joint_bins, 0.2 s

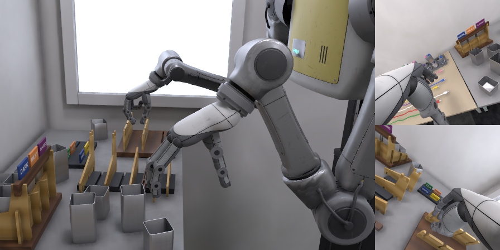R joints -13 35 11 120 28 -72 17, 452 -528 142, 2 0 -100, 98 -21 2, 14, tips 16 35 134, 25 65 135, 7 65 135, -11 43 71. L joints 7 -2 -17 144 -12 -115 11, 445 199 261, 0 0 -100, -100 0 0, 104, tips 9 10 133, 25 -112 135, 6 -113 135, -11 -113 131. Torso joints 813. Base. Camera 599 777 560, -23 -92 -31, -97 23 4

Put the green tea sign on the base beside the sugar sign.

154 129 116 106 123 126 131 34 128 128 128 128 128 128 128 128 128 128 128 128 128 128 128 128 128 128 128 255 128 128 128 128 128 128 128 128 128 128 128 128 128 128 128 128
